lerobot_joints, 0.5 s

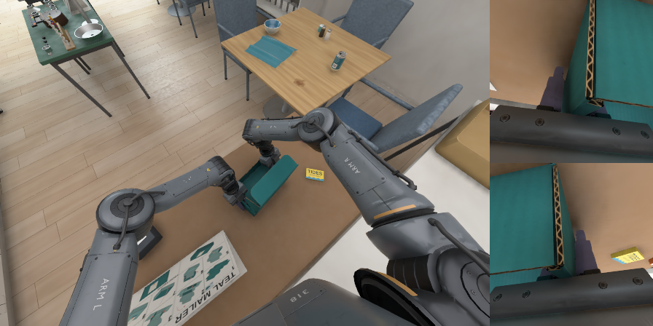R joints 78 16 -132 54 -78 27 -75, 437 -303 26, -50 -20 -84, 37 -93 0, 16. L joints 76 -6 -123 65 -52 32 8, 345 -82 28, -51 -20 -84, 37 -93 0, 24. Torso joints 476. Base. Camera 216 -25 806, 38 -18 -91, -42 -91 0
{"right_j1.pos": 78.4, "right_j2.pos": 16.0, "right_j3.pos": -132.4, "right_j4.pos": 54.3, "right_j5.pos": -77.6, "right_j6.pos": 26.7, "right_j7.pos": -75.0, "right_grip.pos": 17, "left_j1.pos": 75.6, "left_j2.pos": -6.1, "left_j3.pos": -122.8, "left_j4.pos": 64.9, "left_j5.pos": -51.7, "left_j6.pos": 32.5, "left_j7.pos": 8.0, "left_grip.pos": 26, "t1.pos": 475.5, "forward.pos": 0.0, "left.pos": 0.0, "turn_left.pos": 0.0}

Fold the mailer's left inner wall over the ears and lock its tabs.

{"right_j1.pos": 81.8, "right_j2.pos": 19.7, "right_j3.pos": -130.1, "right_j4.pos": 61.1, "right_j5.pos": -77.6, "right_j6.pos": 24.2, "right_j7.pos": -73.2, "right_grip.pos": 25, "left_j1.pos": 78.1, "left_j2.pos": -4.1, "left_j3.pos": -120.6, "left_j4.pos": 70.0, "left_j5.pos": -52.6, "left_j6.pos": 28.6, "left_j7.pos": 10.5, "left_grip.pos": 25, "t1.pos": 476.2, "forward.pos": -0.3, "left.pos": -0.1, "turn_left.pos": 0.0}
